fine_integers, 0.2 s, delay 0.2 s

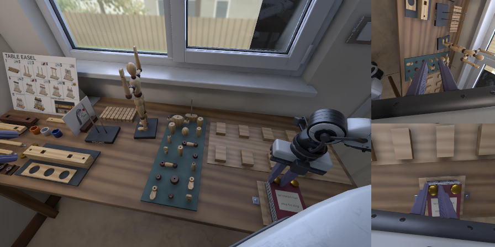R 247 -405 66, 0 0 -100, -69 -72 0, 24. L 416 195 350, 45 -46 -77, 80 -18 57, 30. Base. Camera 145 -31 567, 66 -27 -70, -38 -92 0
24694,-40517,6611,-29126,11696,-14,2369,41587,19464,35002,19942,14248,1370,2972,0,0,0

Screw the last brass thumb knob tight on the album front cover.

24697,-40501,6628,-20448,23821,-39,1360,41583,19458,35004,19942,14244,1370,2972,25,0,0
